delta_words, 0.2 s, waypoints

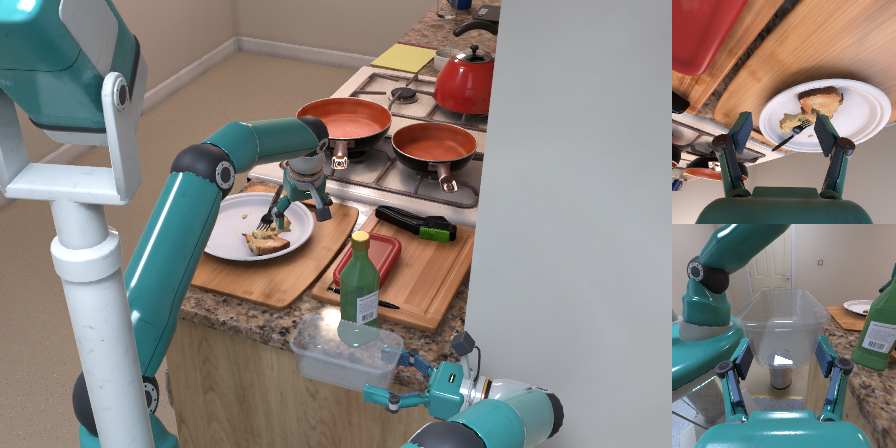R 61 819 857, -94 0 35, 35 0 94, 75. L -70 847 1328, -9 94 32, -93 3 -36, 78. Camera 938, 0 54 84, 100 0 0

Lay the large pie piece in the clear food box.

R right 0 tipaway 0 close 9 L left 32 up 1 near 3 tipnear 2 ccw 8
